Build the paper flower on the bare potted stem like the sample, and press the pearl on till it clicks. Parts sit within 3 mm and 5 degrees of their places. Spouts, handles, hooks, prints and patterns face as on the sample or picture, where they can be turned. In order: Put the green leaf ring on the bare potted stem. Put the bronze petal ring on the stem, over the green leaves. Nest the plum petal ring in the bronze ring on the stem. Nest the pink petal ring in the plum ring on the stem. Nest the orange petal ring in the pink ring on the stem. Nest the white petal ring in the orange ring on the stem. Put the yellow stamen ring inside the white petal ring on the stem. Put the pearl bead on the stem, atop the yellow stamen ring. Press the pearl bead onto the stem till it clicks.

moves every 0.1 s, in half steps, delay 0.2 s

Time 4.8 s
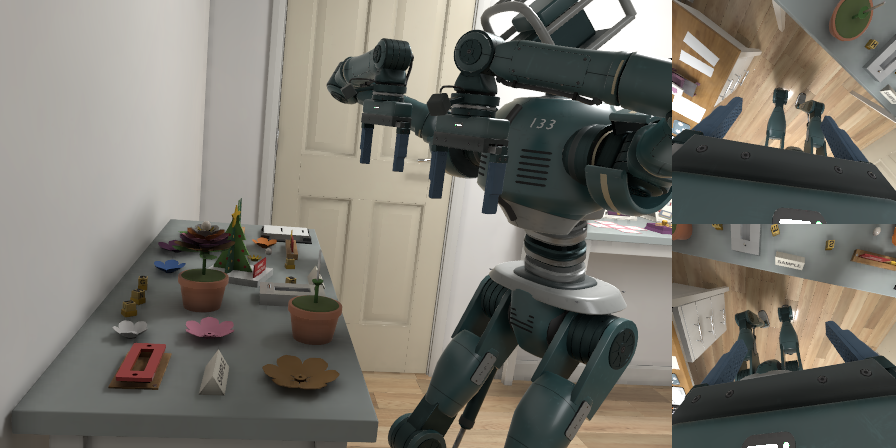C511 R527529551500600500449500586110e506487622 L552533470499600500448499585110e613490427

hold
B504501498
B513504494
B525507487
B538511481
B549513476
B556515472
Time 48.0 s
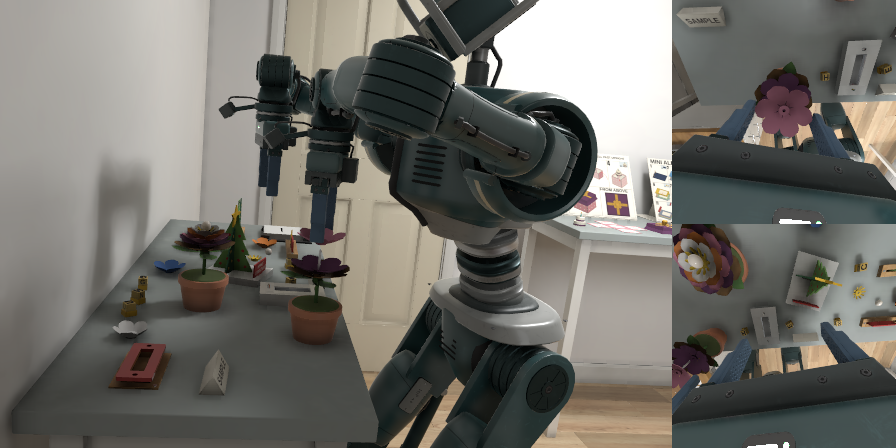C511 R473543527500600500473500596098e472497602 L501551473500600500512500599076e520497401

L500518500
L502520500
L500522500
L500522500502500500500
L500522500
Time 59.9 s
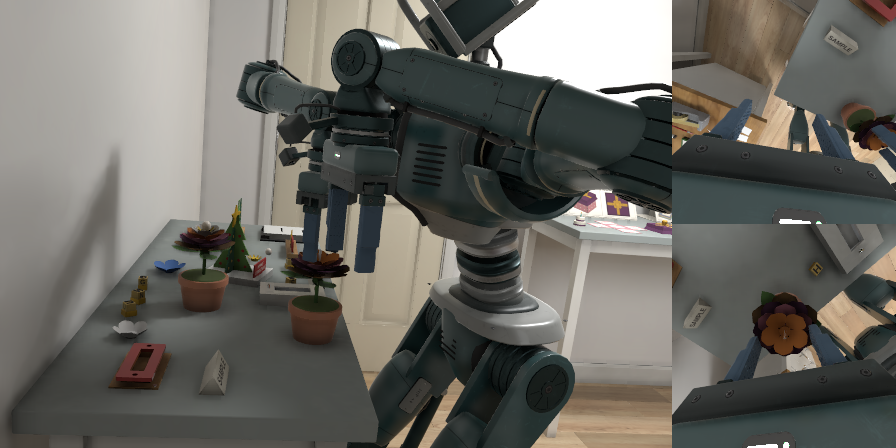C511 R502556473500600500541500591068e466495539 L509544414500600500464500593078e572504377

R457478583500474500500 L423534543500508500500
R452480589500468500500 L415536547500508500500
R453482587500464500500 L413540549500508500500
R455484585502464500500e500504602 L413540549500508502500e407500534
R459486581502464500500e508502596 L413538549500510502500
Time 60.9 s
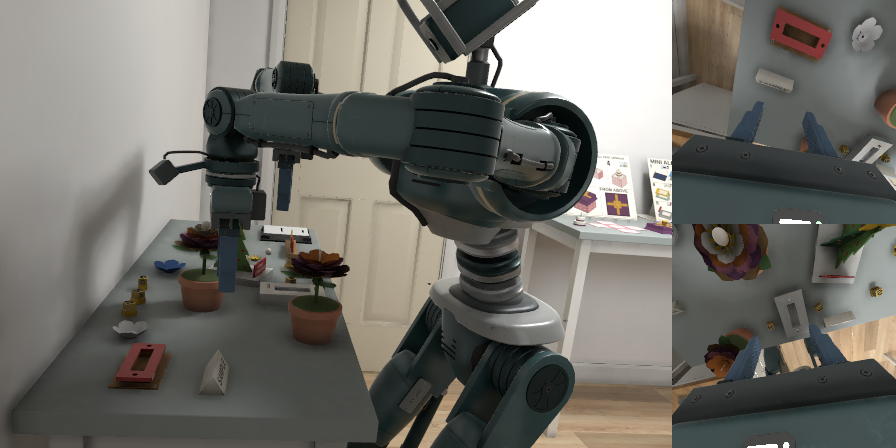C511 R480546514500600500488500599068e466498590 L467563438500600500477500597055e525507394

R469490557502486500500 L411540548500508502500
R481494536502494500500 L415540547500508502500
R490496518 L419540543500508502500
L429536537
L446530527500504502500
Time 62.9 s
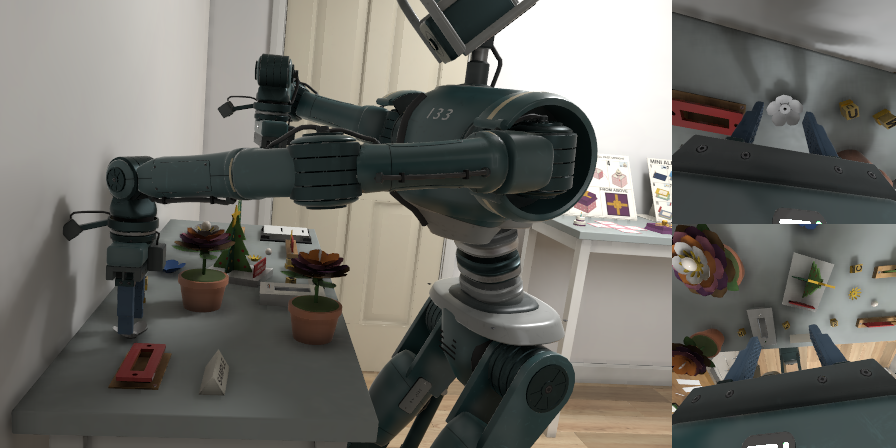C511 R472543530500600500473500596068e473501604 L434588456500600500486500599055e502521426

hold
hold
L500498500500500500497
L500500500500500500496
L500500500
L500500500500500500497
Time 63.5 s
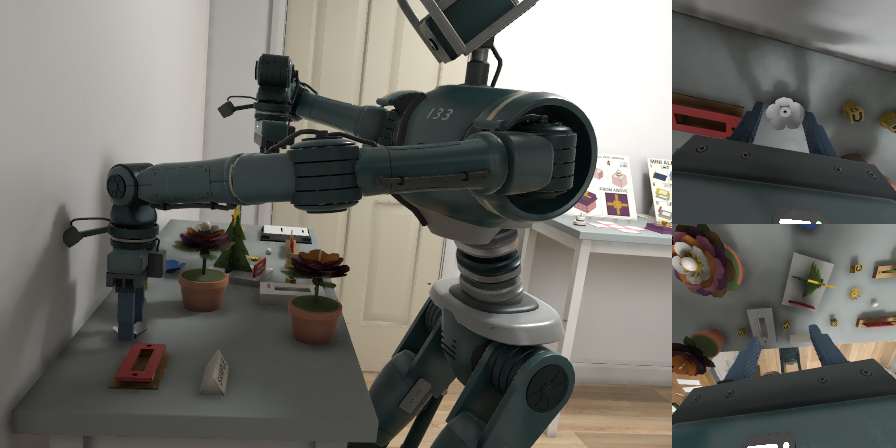C511 R472543530500600500473500596068e473501604 L434589456500600500486500599052e502522426

hold
L500500500500500500497
hold
hold
hold
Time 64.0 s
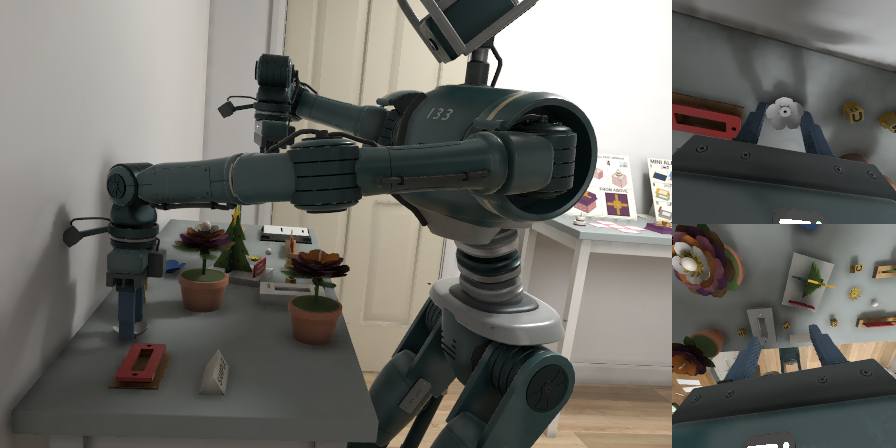C511 R472543530500600500473500596068e473501604 L434589456500600500486500599047e502522426

L500486500
L502470500
L506446502
L516430502
L532416509
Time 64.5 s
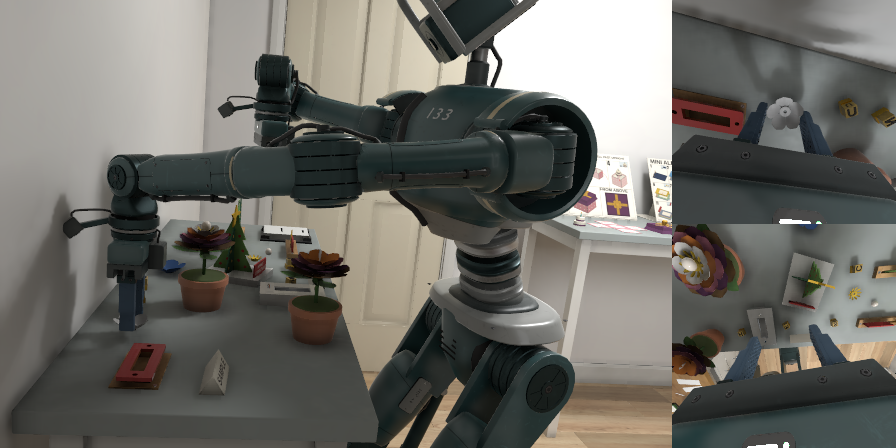C511 R472543530500600500473500596068e473501604 L435583456500600500486500599046e503519425

L550412513
L570422517502502498500
L582434519e531458451
L592448522500502498500e533460455
L598458524500504500500
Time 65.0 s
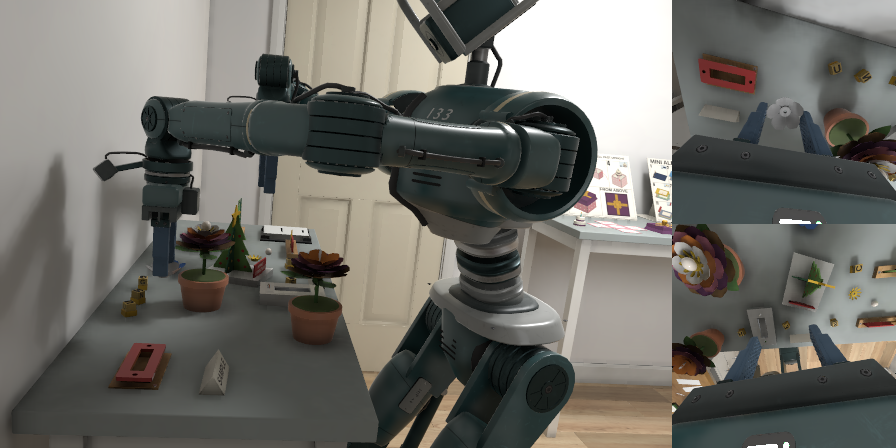C511 R472543530500600500473500596068e473501604 L449562460500600500487500599046e509507413

L602468526
L604472526500502498500
L606476526500502498500
L606478526
L604480526502502498500
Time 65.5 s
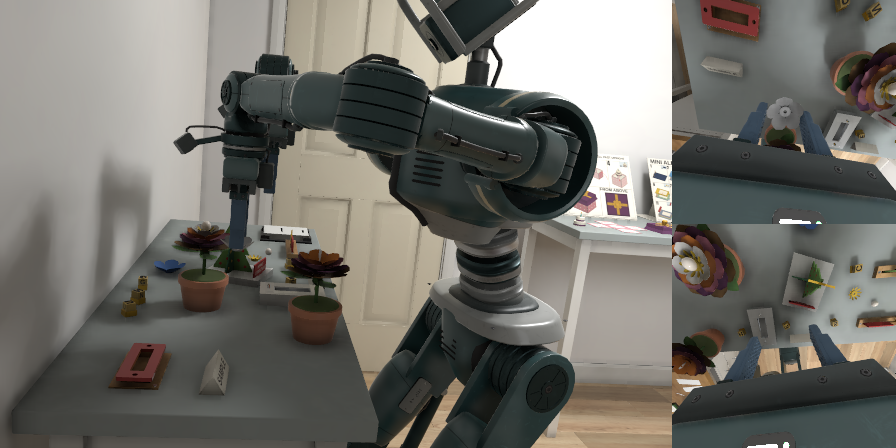C511 R472543530500600500473500596068e473501604 L476553466499600500489500599046e517500403

L598482526
L582488521e510484496
L560494517500500498500e506484498
L540502511
L522506506
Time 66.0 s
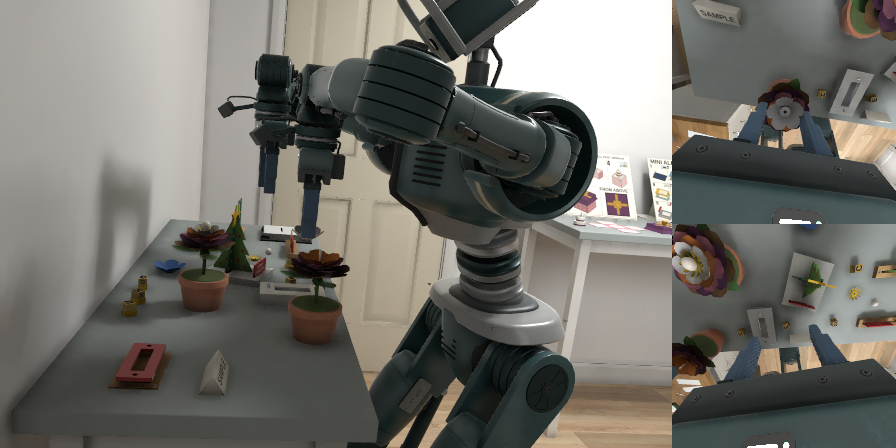C511 R472543530500600500473500596068e473501604 L499549472499600500490500600046e521496400

L510506502
hold
L500504500
hold
hold
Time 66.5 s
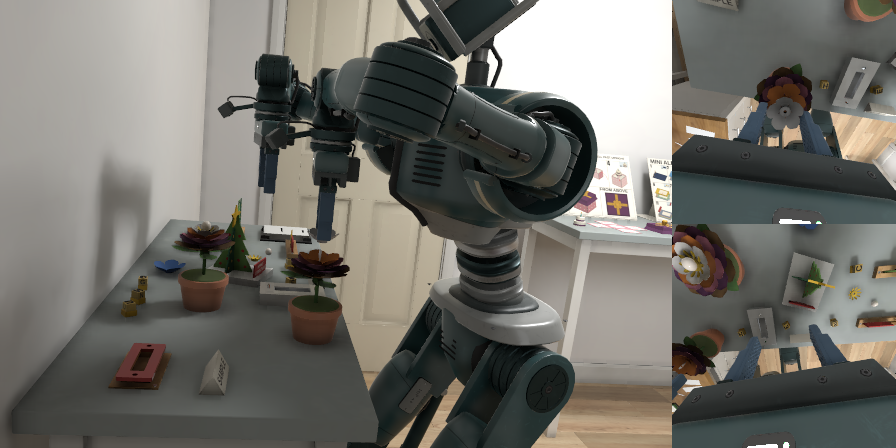C511 R472543530500600500473500596068e473501604 L502550473500600500490500600046e521497400

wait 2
L500508500
L500516500
L500518500
L500514500
L500514500
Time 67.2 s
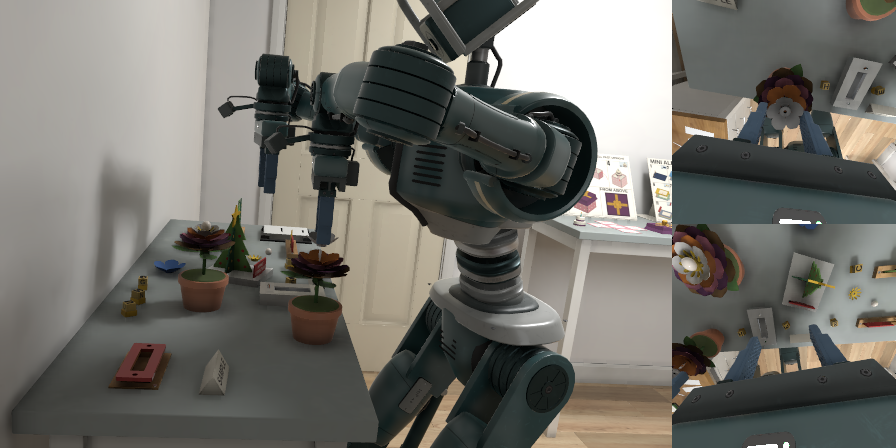C511 R472543530500600500473500596068e473501604 L502553473500600500490500600046e521498400

L500516500
L500516500
L500514500
hold
hold
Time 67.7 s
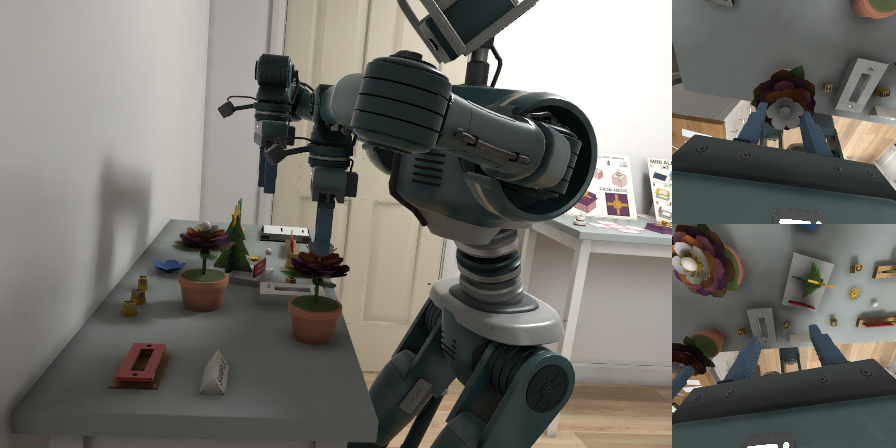C511 R472543530500600500473500596068e473501604 L502557473500600500490500600046e520500400

hold
L500500500500500500509
hold
hold
hold
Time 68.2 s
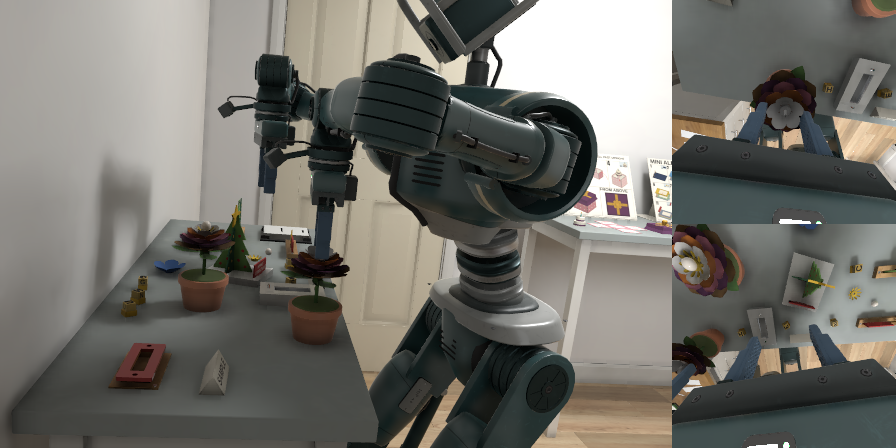C511 R472543530500600500473500596068e473501604 L502557473500600500490500600055e520501400

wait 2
R498496514500502500473 L500486496
R493494532500504500500 L502472484
R489504560500506500500 L507470456500496500500
R485518582500510500500e557518573 L513474424500492500500
R482528598500512500500 L516476402500488500500
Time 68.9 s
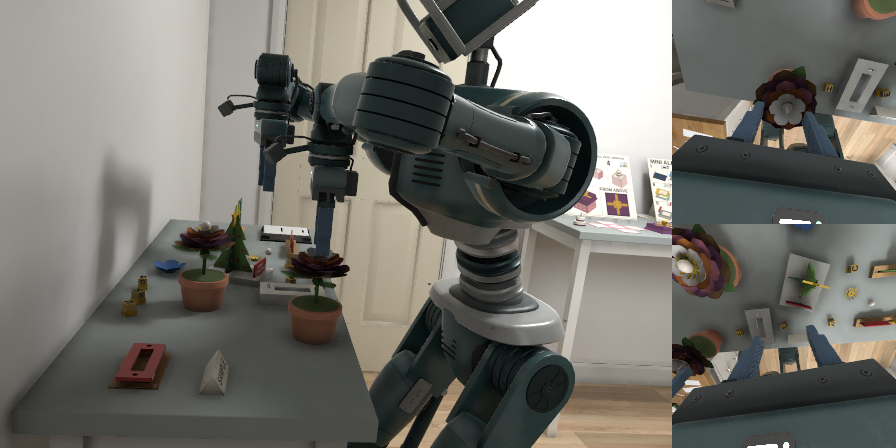C511 R471542534500600500475500597052e477503610 L502554471500600500490500600055e524499396

R480534602500514500500 L518478392498484500500
R480544602502516500500 L518482392498482500500e609508446
R480554598502518500500 L518482390500480500500e613512456
R483566588500516500500 L518484388500480498500e609516466
R485578576500516500500 L516484390498482498500e596514478
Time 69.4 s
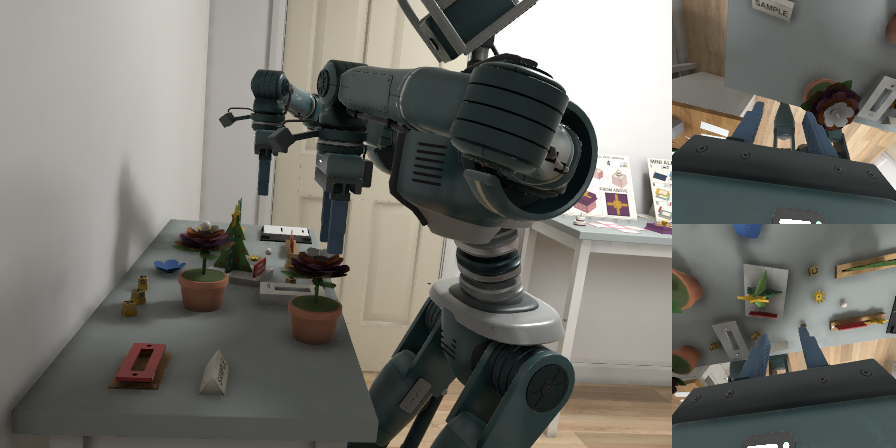C511 R466552560500600500487500599041e498510630 L506548444499600501477499597055e552501381

R489590558502514500500 L514484398498486500500
R493592540502512500500 L514486410498488500500
R496580522500508502500 L509490432
R498562512 L505494456
R500540504500502500500 L502496478
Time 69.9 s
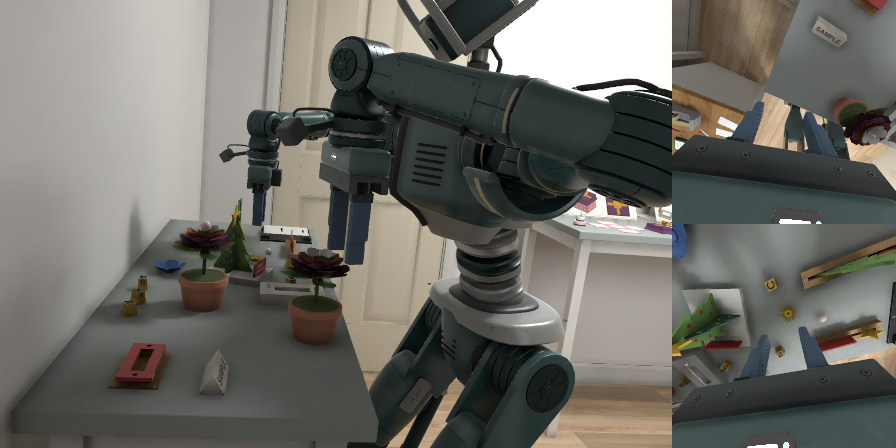C511 R463574577501600500500500600041e509513635 L511544417500600501464499593055e573505377

R500522500500502500500
R500510500
R500506500
hold
hold
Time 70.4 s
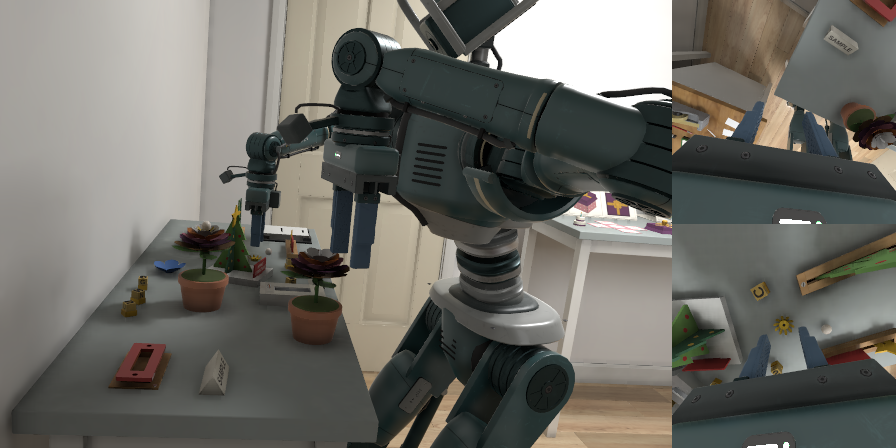C511 R462582578500600500502500600041e509514635 L511543413500600500464500593055e575506377

hold
R498512500
R496526500500502500500
R496534500
R498534500
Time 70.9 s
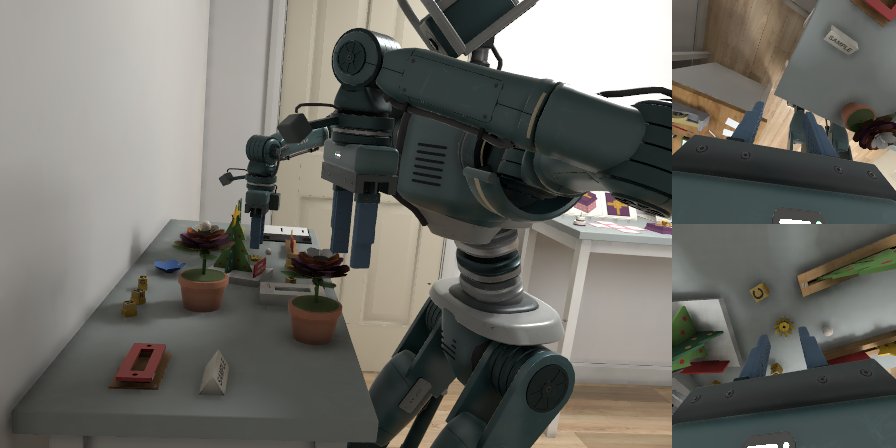C511 R462585578500600500503500600041e508514635 L511543413500600500464500593055e575506377

R500526500
R502518500
R500508500
hold
hold
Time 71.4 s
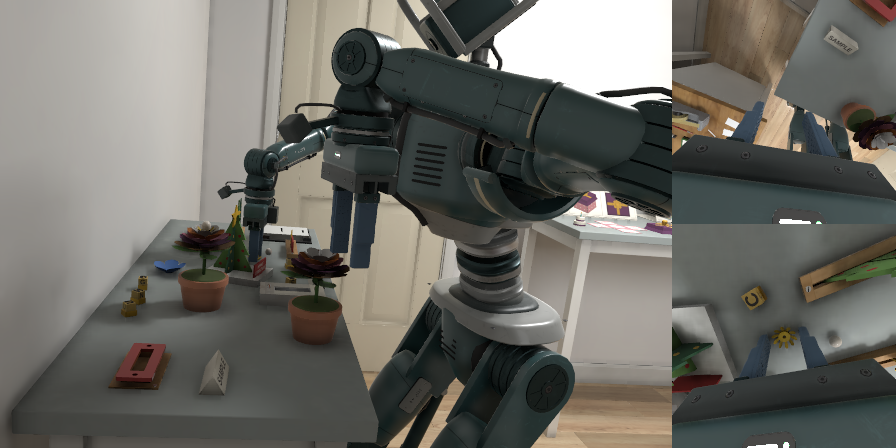C511 R462591578500600500503500600041e507515634 L511543413500600500464500593055e575506377

R500500500500500500497
R500500500500500500496
hold
R500500500500500500497
hold
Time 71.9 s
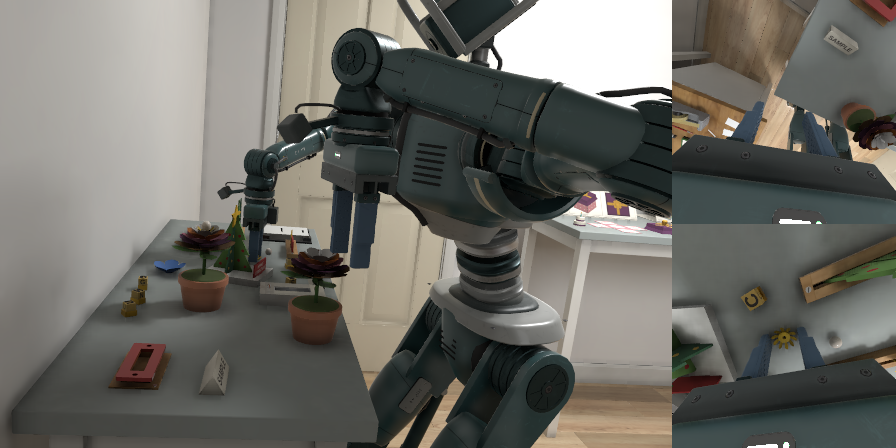C511 R462591578500600500503500600037e507515634 L511543413500600500464500593055e575506377

R500500500500500500497
hold
hold
R500486500
R500468498
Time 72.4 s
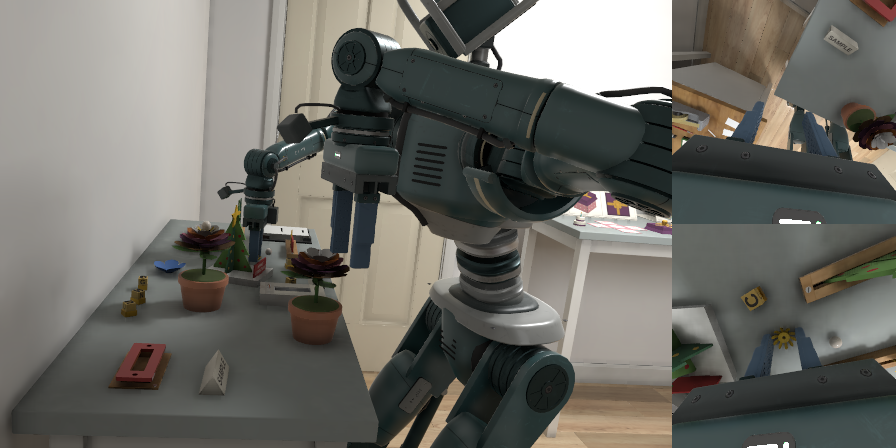C511 R462591578500600500503500600032e507515634 L511543413500600500464500593055e575506377

R504444490500498500500
R508426478500496500500
R517420456500494500500
R523422434500494500500
R529432418500492500500
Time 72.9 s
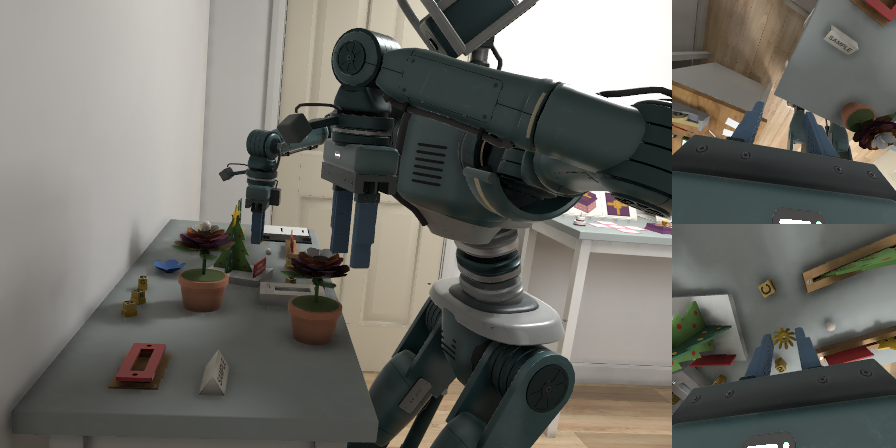C511 R464576573500600500500500600031e507514634 L511543413500600500464500593055e575506377

R534446411500492498500e429484461 Le502500500
R538458405500492498500
R540466401500490500500
R540474399500490500500 L500502500
R540476397498490500500e414480407
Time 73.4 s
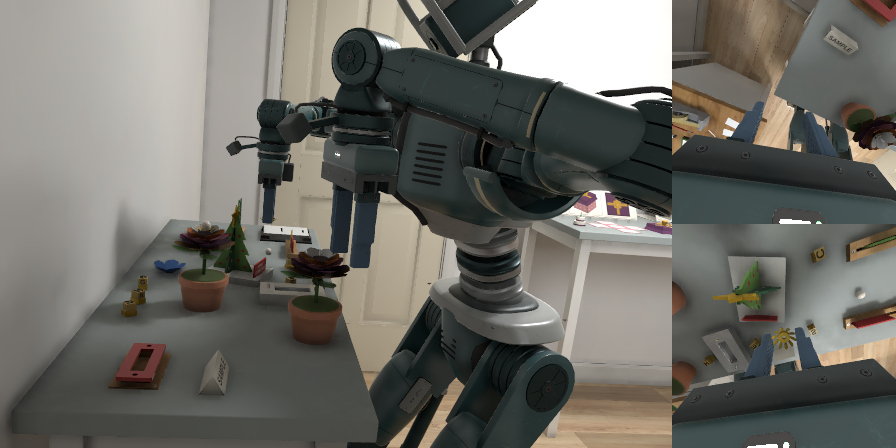C511 R473562549500600500492500600031e488510622 L511543413500600500464500593055e575506377

R540476397498490498500e422476401
R540476397498490498500e430474391
R538478399500490500500e440472385
R540476397500490500500e450474377
R540476395498490500500e464474375
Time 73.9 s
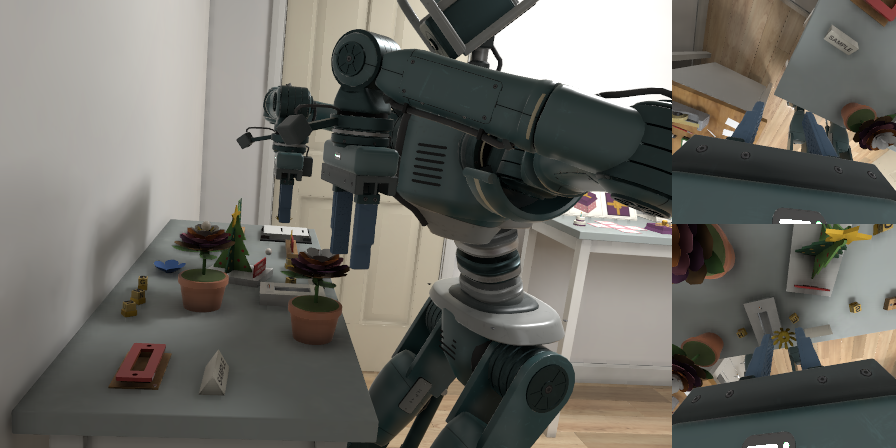C511 R483555521500600500483500599031e467504594 L511543413500600500464500593055e575506377

R540478397498490500500e476478378
R538478397498490500500e488478378
R540480397500490500500e498478378
R540484399500492500500e508480386
R538488401498494500500
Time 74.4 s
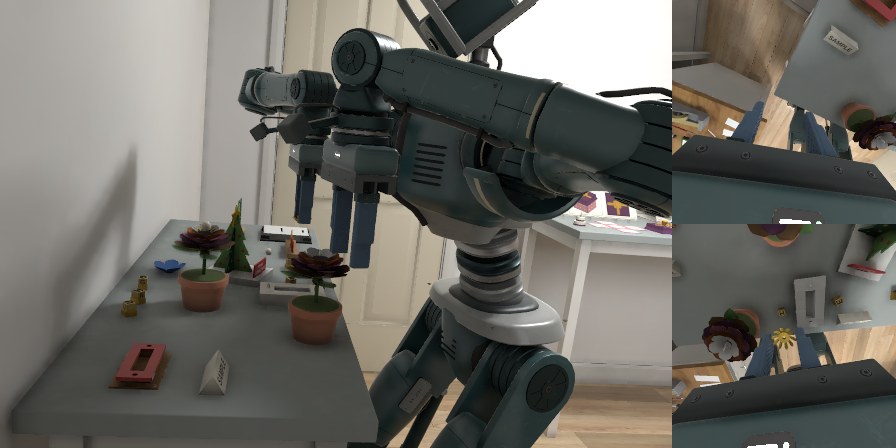C511 R494549493500600501474499597031e462497560 L511543413500600500464500593055e575506377

R531498415498494500500
R523508436
R513514462
R506514482
R502512494
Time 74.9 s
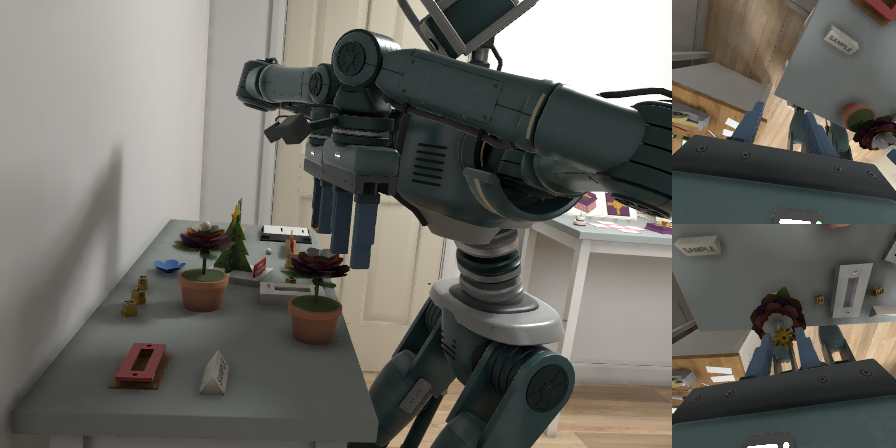C511 R502549473500600501471499596031e466496539 L511543413500600500464500593055e575506377

R500508498
R500504500
hold
hold
hold
hold
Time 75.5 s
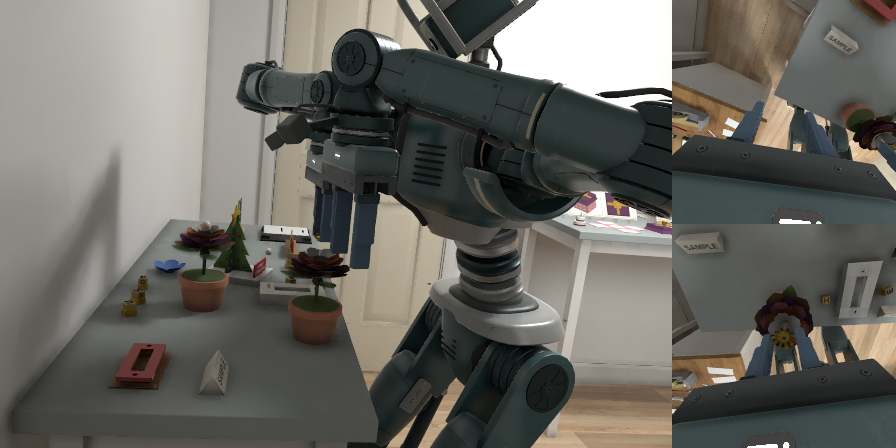C511 R502551473500600500471500596031e466497538 L511543413500600500464500593055e575506377

R500508502
R498514504
R498518504
R500518502
R500516500
R500510498
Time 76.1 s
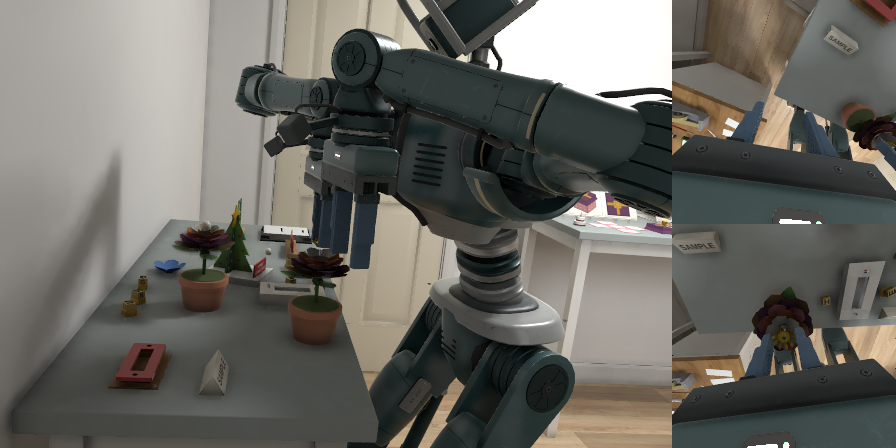C511 R502555473500600500471500596031e465499539 L511543413500600500464500593055e575506377

R500506500500498500500
hold
hold
hold
hold
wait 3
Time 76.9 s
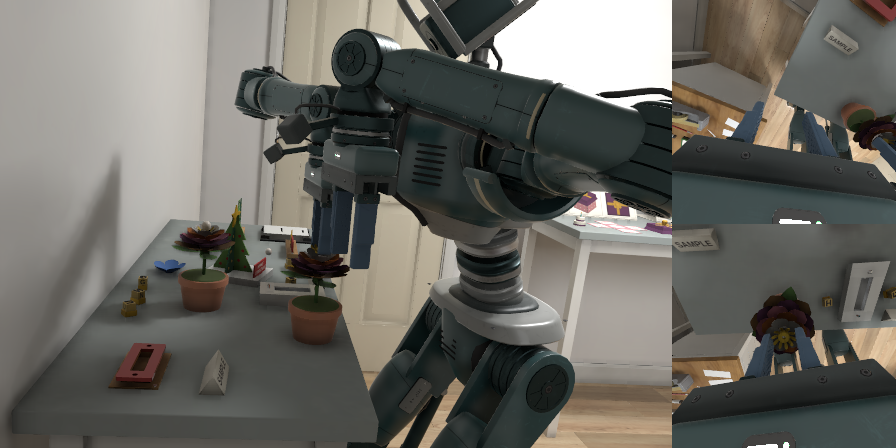C511 R502556473500600500470500595031e465500539 L511543413500600500464500593055e575506377

R500500502500500500508
hold
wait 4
R500500498500500500479
hold
R500502498
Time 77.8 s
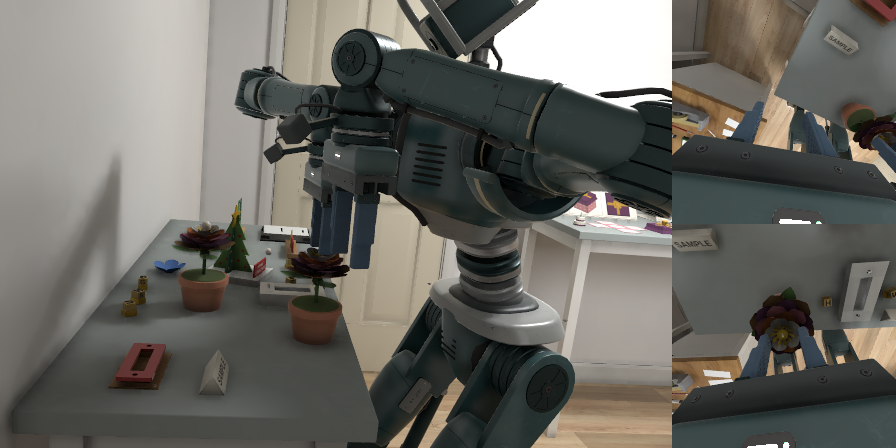C511 R502556473500600500470500595039e465500539 L511543413500600500464500593055e575506377

hold
R500504500
hold
R500502500
hold
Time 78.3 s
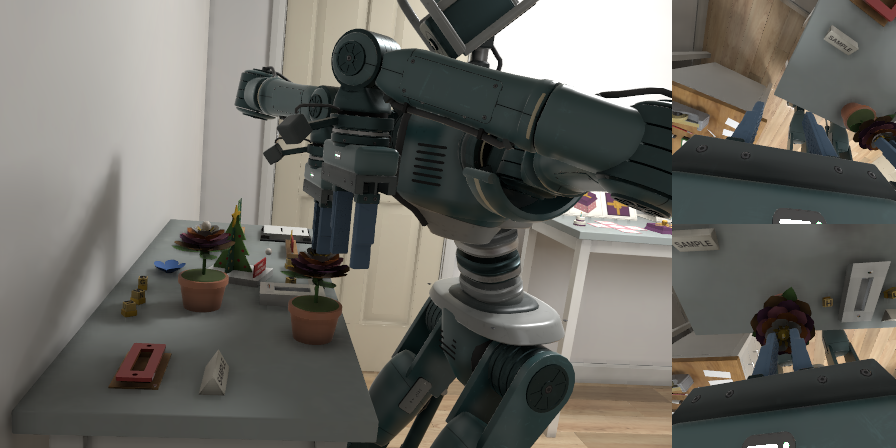C511 R502557473500600500470500595018e465500539 L511543413500600500464500593055e575506377

hold
R500502500500502500500
R500502500500504500500
R500502500500506500500
R500502500500508500500
R500502500500506500500
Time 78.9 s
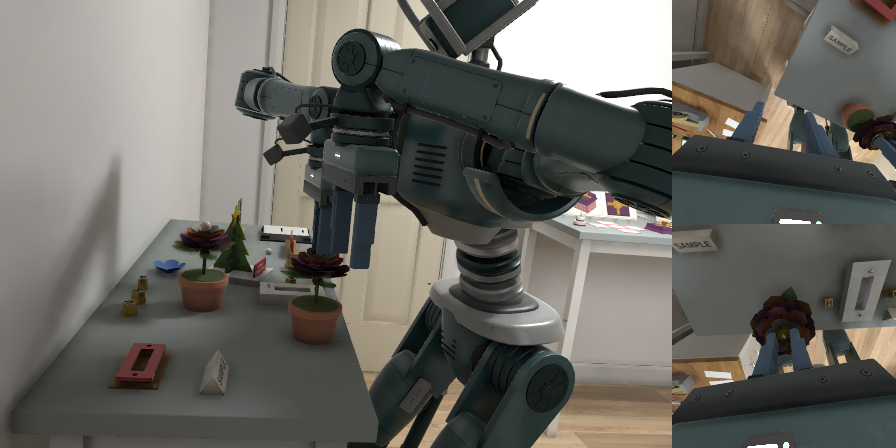C511 R502557473500600500472500596018e465500539 L511543413500600500464500593055e575506377

hold
hold
R500496500
R500492500
hold
